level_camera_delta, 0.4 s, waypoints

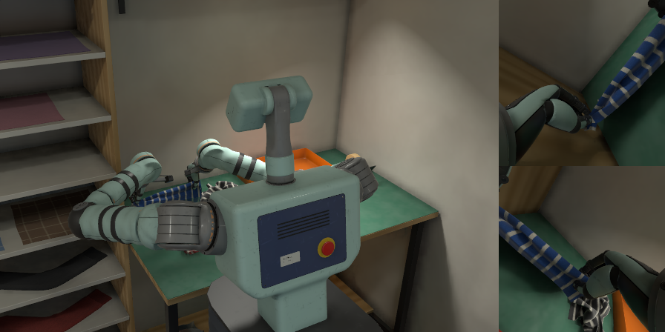R -163 895 1654, -4 100 8, -46 -9 88, 0, tips 14 38 102, 18 49 105, 4 50 104. L -338 896 1558, -11 99 5, 50 9 -86, 0, tips 14 -35 103, 18 -46 105, 3 -43 104. Base. Camera 1013, 1 44 90, 100 -2 0

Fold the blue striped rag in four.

R503452500497500499500t501508497i500492497m500497499 L502451499498499499500t501490495i499511496m500502499 B500500500
